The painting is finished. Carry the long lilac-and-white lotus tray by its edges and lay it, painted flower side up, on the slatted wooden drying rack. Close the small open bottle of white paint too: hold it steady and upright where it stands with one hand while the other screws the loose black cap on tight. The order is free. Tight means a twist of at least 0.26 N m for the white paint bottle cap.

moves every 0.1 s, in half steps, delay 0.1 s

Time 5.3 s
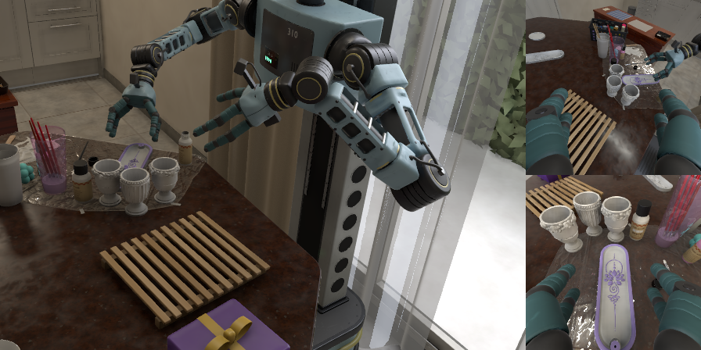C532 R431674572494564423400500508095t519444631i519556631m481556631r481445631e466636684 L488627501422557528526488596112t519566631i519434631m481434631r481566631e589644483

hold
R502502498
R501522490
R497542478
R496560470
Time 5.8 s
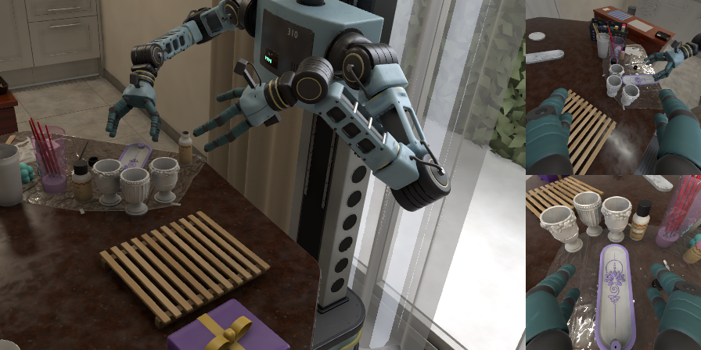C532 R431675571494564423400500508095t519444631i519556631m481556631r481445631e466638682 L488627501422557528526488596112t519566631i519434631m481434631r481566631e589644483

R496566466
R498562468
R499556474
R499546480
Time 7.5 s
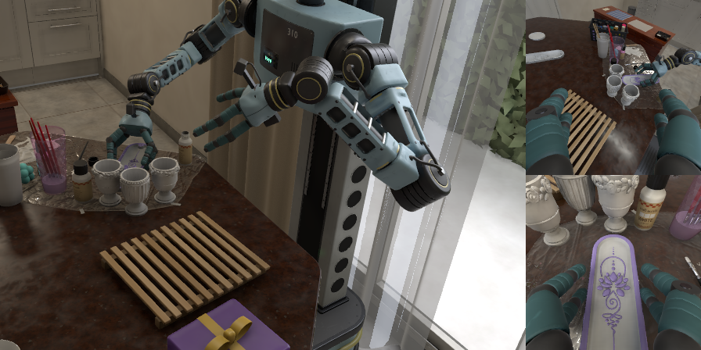C532 R429691564494564423400500508068t519458631i519542631m481544631r481456631e466649674 L488627500422557528526488596112t519566631i519434631m481434631r481566631e589644483

Rt500524496i500462492m500461492r500539492
Ri500468491r500538491
Rt500491501i500513501m500495500r500505500
Rm500494500
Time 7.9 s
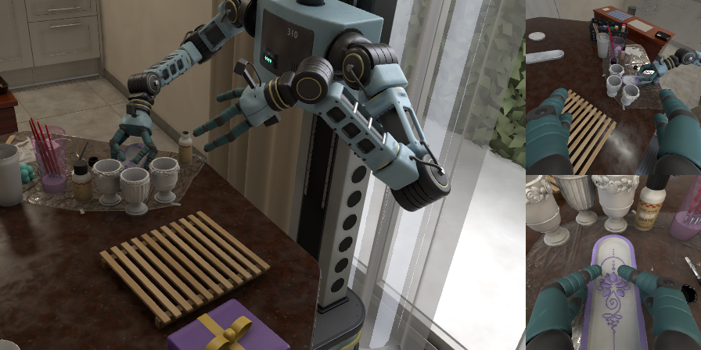C532 R429691564494564423400500508017t519478629i519511626m481542631r481458631e466649674 L488627501422557528526488596112t519566631i519434631m481434631r481566631e589644483

Rr500506499
Rm500492499r500508499
Rm500491499r500509499
Rm500490499r500510500
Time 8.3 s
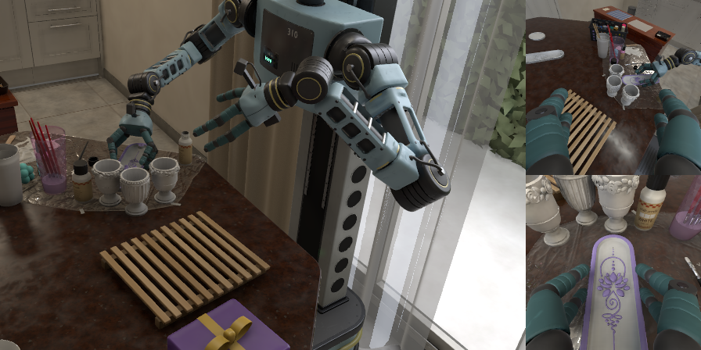C532 R429691564494564423400500508059t519462631i519537631m481543631r481457631e466649674 L488627501422557528526488596112t519566631i519434631m481434631r481566631e589644483

Rm500489500r500511500
Rm500488500r500512500
Rm500487499
R500496502m500486499r500514499 L502498500t500494500i500506500m500506500r500494500
R501486504m500485499 L507496489508498497500t500488500i500512500m500512500r500488500
R501472508m500484499r500515499 L511490476515494494500t500488500i500512500m500512500r500488500
R504450512r500516499 L515486460527490490500t500489500i500511500m500511500r500489500
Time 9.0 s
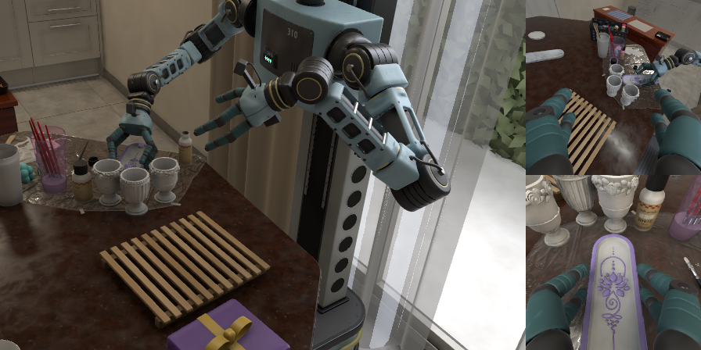C532 R429689564494564423400500508059t519462631i519537631m481543631r481457631e466648675 L488626499423557529525485596096t519556631i519443631m481443631r481557631e589644483

R504428516m500483499r500517499e491470521 L519480447535488487500t500489500i500511500m500511500r500489500
R505402520m500482499r500518499 L523478441538486485500t500489500i500511500m500511500r500489500
R505380520m500481499r500519499 L524476436540486485500t500489500i500511500m500511500r500489500
R505364520m500480498r500520498 L524476436540484485500t500489500i500511500m500511500r500489500
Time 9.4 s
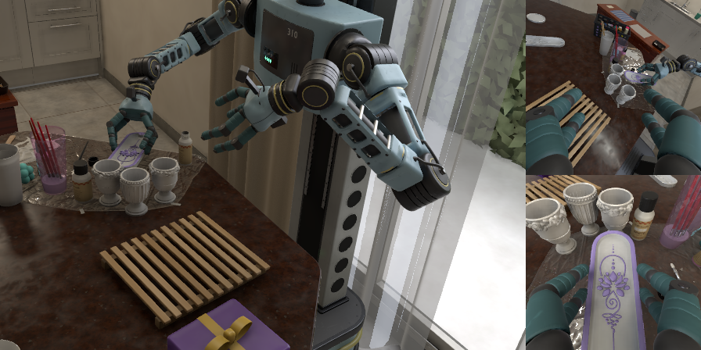C532 R429676567494564423400500508059t519462631i519537631m481542631r481457631e464641679 L491623490425556535516465592072t519543631i519455631m481455631r481545631e589642482

R507362511500500500500r500521498 L524476436540484485500t500489500i500511500m500511500r500489500
R521382479500502500500m500479498 L524476438540484485500t500489500i500511500m500511500r500489500
R537412443500504500500m500478498r500522498e451512448 L524476438542484484500t500495500i500510500m500510500r500490500
R548446407500506500500m500477497r500523497e450556408 L523478441542486482500t500496500i500505500m500505500r500495500
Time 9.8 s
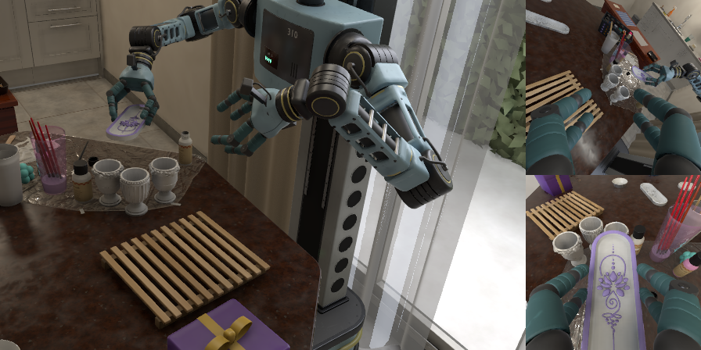C532 R432657565493564424400500509059t519462631i519537631m481542631r481458631e458635679 L495619480427554541505444582048t519531631i519467631m481467631r481533631e589639480

R556472386500508500500r500524497e456582375 L519482447542486482500
R560486373498508500500m500476497r500525497e465586353 L516484456540486485500t500494499i500506499m500506499r500494499
R564492369498508500500m500475497 L513488464540484485500t500499500i500501500m500501500r500499500
R568492368498506500500r500526496 L513488472540484485500i500501500m500501500r500499500
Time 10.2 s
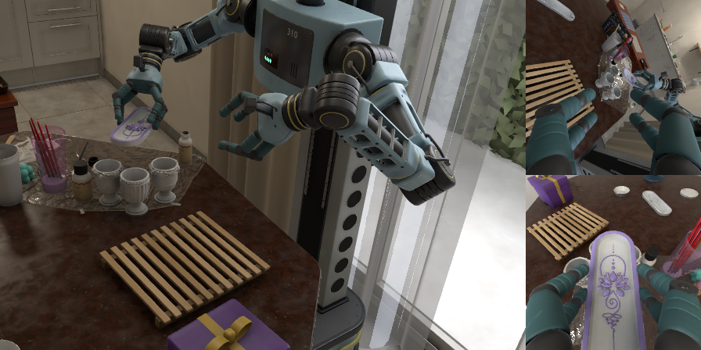C532 R440654546490565424401500514060t519462631i519537631m481542631r481458631e451648658 L497617472428551548493426567039t519527631i519472631m481472631r481528631e588636478

R568494370500506502500m500474496r500527496 L511490478542484484500t500502500
R568496370500508502500m500473496 L510492481542486484500
R566496370498508500500m500472496r500528496e516526347 L508494483542486484500
R566498370498508500500m500471495r500529495e525516352 L508494483540486483500
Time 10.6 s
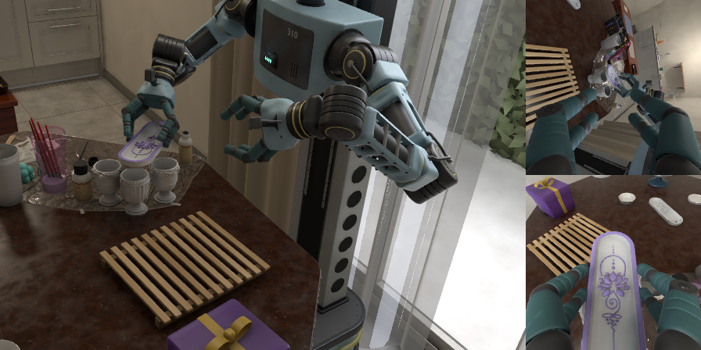C532 R450653525486565425402500518060t519462631i519537631m481542631r481458631e450655633 L499615468428545553481414547042t519529631i519471631m481471631r481529631e589634477

R566498370498508500500r500530495e532506357 L508494485540484483500
R566498370498508500500m500470495 L508492485540484485500
R564498373500508500500r500531494e522468372 L508492485542484484500
R564504373500506500500m500469494r500532494e507444380 L506492485542486484500
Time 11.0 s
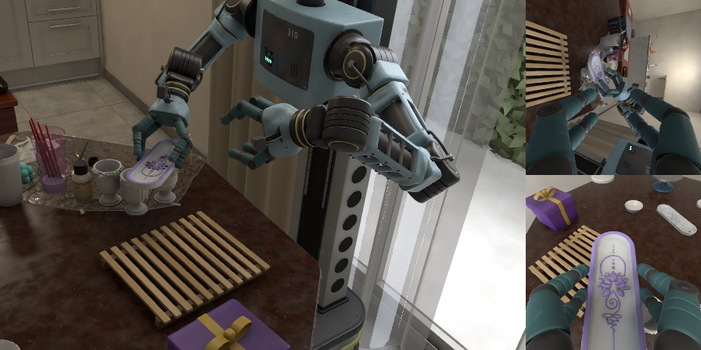C532 R459653503483565426403500523060t519462631i519537631m481542631r481458631e455654610 L500615465428539557469408525042t519529631i519471631m481471631r481529631e589633477

R562512375498506500500m500468494e500426389 L506492485542486484500
R558528386r500533493e500422403 L506494485540486485500
R551546399m500467493r500534493e505426417 L508494485540484485500
R549560409m500466493e512430424 L508494487540484485500
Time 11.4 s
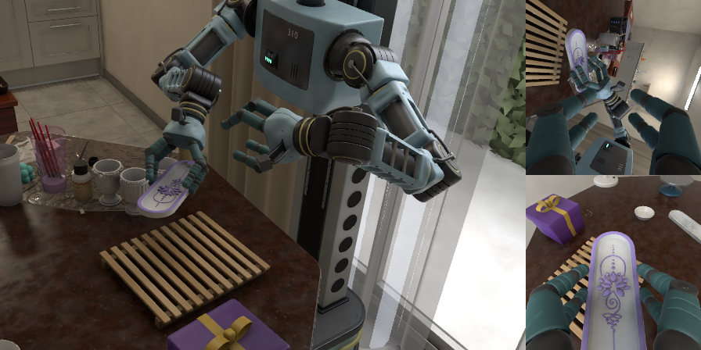C532 R469657484480564426403499525060t519462631i519537631m481542631r481458631e455642594 L501614462426532559460408500042t519529631i519471631m481471631r481529631e590632476

R544570418500500498500m500465492r500535492e523436428 L508492487538486485500
R535576431e528448438 L505494491529490488500
R527582446m500464492r500536492e532460448
R516582468m500463492r500537492e528478464
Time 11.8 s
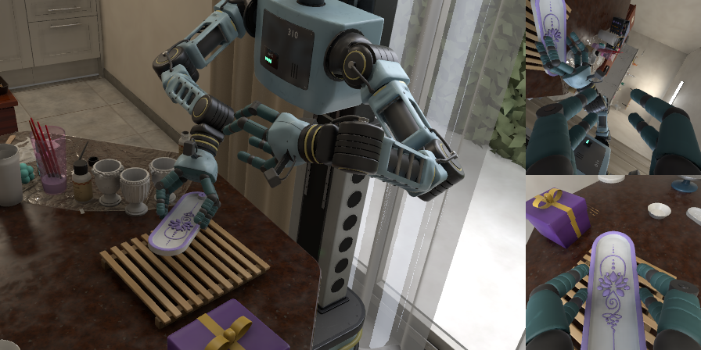C532 R475669471480564426403499526060t519462631i519537631m481542631r481458631e458633583 L501613460425527560454413482042t519529631i519471631m481471631r481529631e591632477

R506578487m500463491r500537491e523498479
R502556498m500462491r500538491
R501534504
R501512504500500500500m500461490r500539490
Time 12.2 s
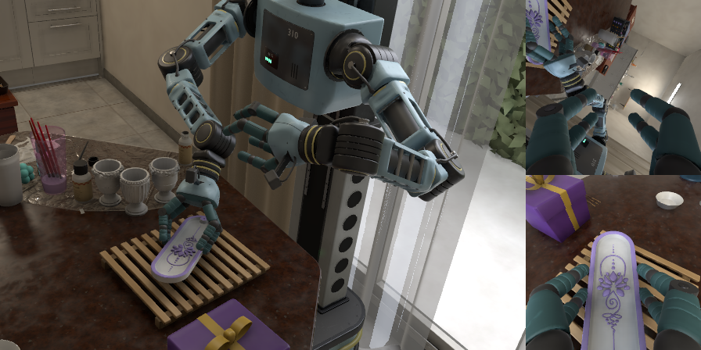C532 R476679469480564426403500526060t519462631i519537631m481542631r481458631e461633581 L501613460424527560454413481042t519529631i519471631m481471631r481529631e591632477

Rm500460490r500540490
hold
Rm500459489r500541489
hold
Rm500458489r500542489
R502498504 L503498506
L503496508
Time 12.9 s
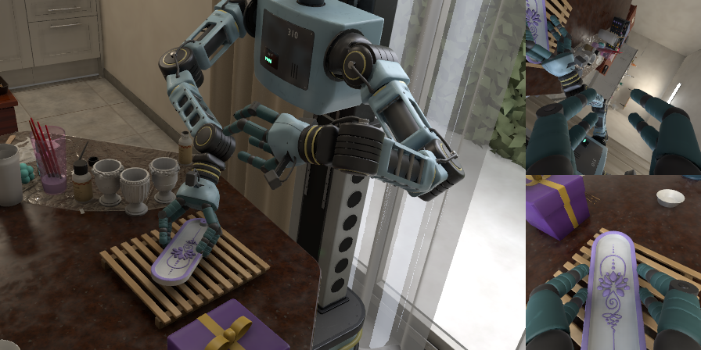C532 R476679469480564426403500526060t519462631i519537631m481542631r481458631e461633581 L501613460424527560454413481042t519529631i519471631m481471631r481529631e591632477

Rm500457488r500543488
hold
Rm500456488r500544488 L501498506
hold
hold
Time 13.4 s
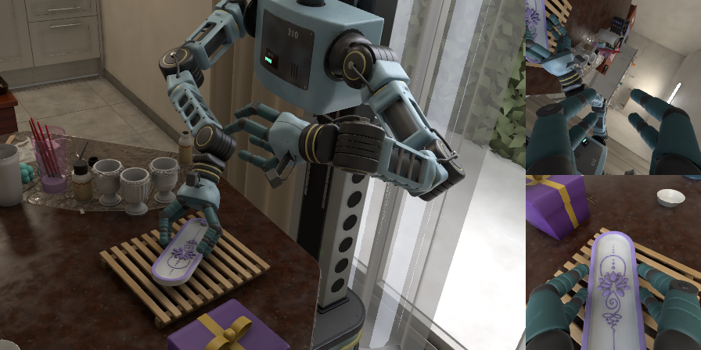C532 R476679469480564426403500526060t519462631i519537631m481542631r481458631e461633581 L502613461424527560454413481042t519529631i519471631m481471631r481529631e591632477

hold
R501506504
R501516504
R501522504
R500522502
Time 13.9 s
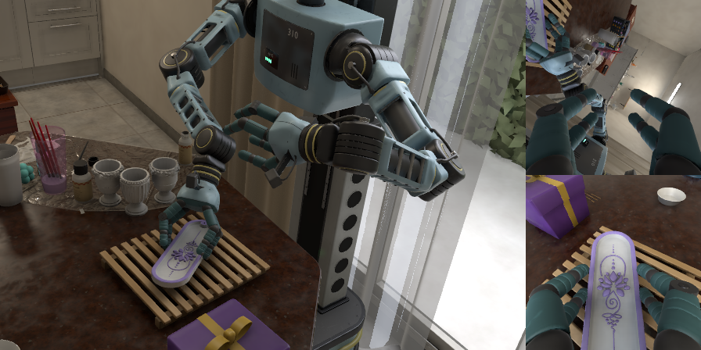C532 R476682469480564426403500526060t519462631i519537631m481542631r481458631e462634581 L502613461424527560454413481042t519529631i519471631m481471631r481529631e591632477

R500516502
hold
hold
hold
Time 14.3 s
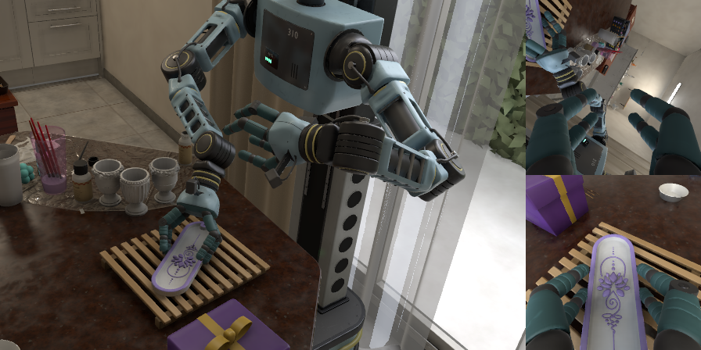C532 R476684469480564426403500526060t519462631i519537631m481542631r481458631e463635581 L502613461424527560454413481042t519529631i519471631m481471631r481529631e591632477

hold
Rt500493500i500508500m500462492r500538492
R501496504t500486500i500515500m500469496r500531496
Rm500471497r500529497
Ri500509500m500472498r500528498
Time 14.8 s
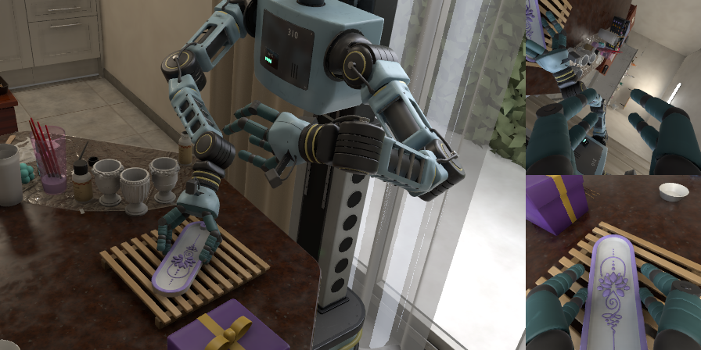C532 R476684469480564426403500526081t519451631i519548631m481542632r481458632e462635581 L502613461425527560454413481042t519529631i519471631m481471631r481529631e591632477

Rm500474498r500526498
Rm500476498r500524498
Rm500478499r500522499
Rm500479499r500520499
Rm500481499r500519499
Rm500483499r500517499
Rm500485499r500515499
Rm500487499r500513499
Rm500489499r500511499
Rm500491499r500509499
Rm500492499r500508499
Rm500494500r500506500
Rm500496500r500504500
Rm500497500r500502500
Rm500499500r500501500
Rm500501500r500499500
Rm500502499r500498500
Rm500503499r500497499
Rm500505499r500495499
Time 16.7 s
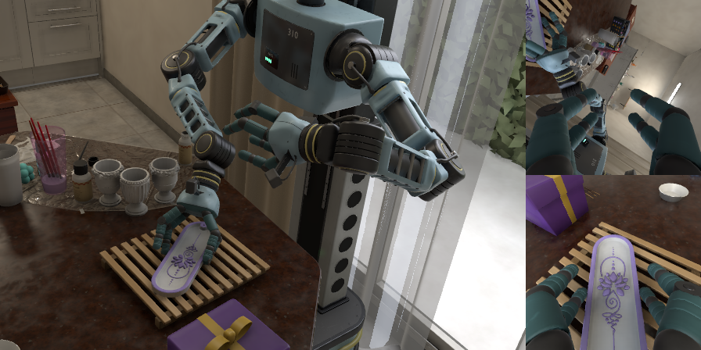C532 R476684469480564426403500526087t519448631i519552631m481545632r481455632e462635581 L502612461424527560454413481042t519529631i519471631m481471631r481529631e591632477

R501498504m500506499r500494499
hold
Rm500504500r500496500
hold
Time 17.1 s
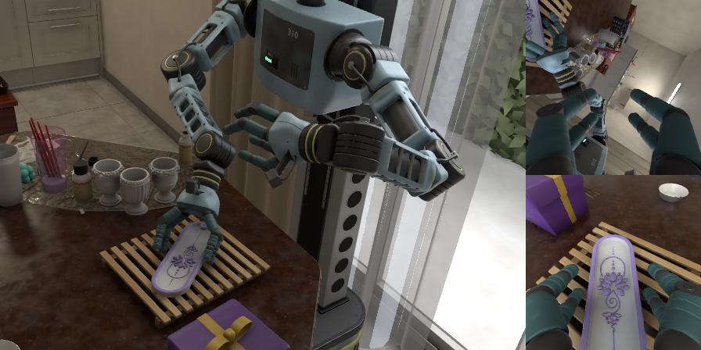C532 R476684469480564426403500526087t519448631i519552631m481552631r481448631e462635581 L502612461424527560454413481042t519529631i519471631m481471631r481529631e591632477

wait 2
R501474504t500506500i500494500m500494500r500506500
R499446506t500512500i500488500m500488500r500511500
R492414515t500512500i500488500m500488500r500511500
R485396526t500512500i500488500m500488500r500511500
